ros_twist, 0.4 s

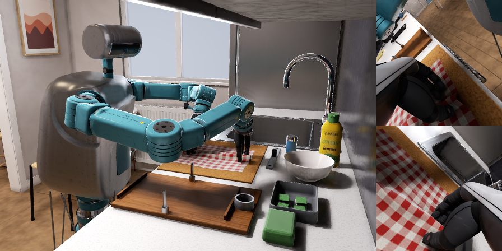R 596 -90 931, 1 0 -100, 33 94 0, 28, tips 15 19 125, 21 62 126, 4 61 126. L 416 -28 931, 0 -1 -100, 33 94 -1, 28, tips 15 -23 125, 21 -73 125, 4 -59 125. Base. Camera 479 -1145 1322, -7 96 -26, 100 7 -1

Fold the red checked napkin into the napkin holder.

right_twist: {linear: {x: 0.000, y: 0.000, z: 0.001}, angular: {x: 0.00, y: 0.00, z: 0.00}}
right_gripper: {position: 0.017}
right_thumb: {thumb_x: 0.000, thumb_y: -0.009, thumb_z: -0.001}
right_index: {index_x: 0.000, index_y: -0.017, index_z: 0.000}
right_middle: {middle_x: 0.000, middle_y: -0.018, middle_z: -0.001}
left_twist: {linear: {x: 0.002, y: -0.001, z: 0.000}, angular: {x: 0.00, y: 0.00, z: 0.00}}
left_gripper: {position: 0.016}
left_thumb: {thumb_x: 0.000, thumb_y: -0.013, thumb_z: -0.001}
left_index: {index_x: 0.000, index_y: 0.000, index_z: 0.000}
left_middle: {middle_x: 0.000, middle_y: 0.015, middle_z: 0.000}
cmd_vel: {linear: {x: 0.000, y: 0.000}, angular: {z: 0.000}}
